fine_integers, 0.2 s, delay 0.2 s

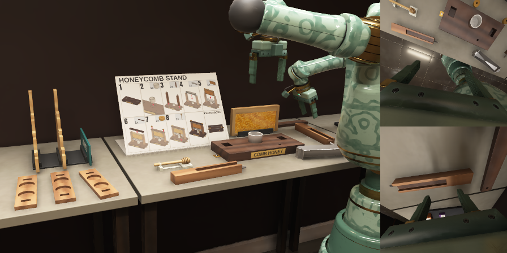R 383 -359 103, -20 -33 -92, 86 -51 0, 65. L 361 154 321, 1 0 -100, -36 -93 0, 110. Base. Camera -179 1292 509, 57 -77 -28, -80 -60 2
38350,-35904,10302,25245,14404,-5063,6455,36059,15387,32139,-30854,5761,-99,11000,0,0,0

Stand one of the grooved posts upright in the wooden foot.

37316,-36447,9110,18488,19516,-5279,6455,36050,15380,32142,-30855,5761,-104,11000,-3,5,1
